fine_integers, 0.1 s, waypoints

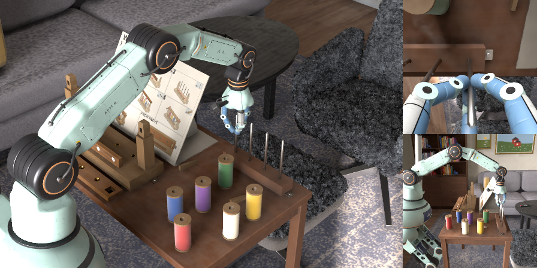R 627 38 126, 0 0 -100, 49 87 0, 4, tips 0 -9 147, 9 5 148, -10 5 148. Base. Camera -518 -1058 1229, 55 60 -58, 74 -68 0
62721,3754,12647,-7885,-30407,-18,397,0,-904,14704,916,451,14797,-963,466,14786,0,0,0

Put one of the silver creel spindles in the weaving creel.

62717,3750,12812,-8038,-30377,10,0,0,-404,14506,-497,20,13986,460,-61,13962,-5,-9,1
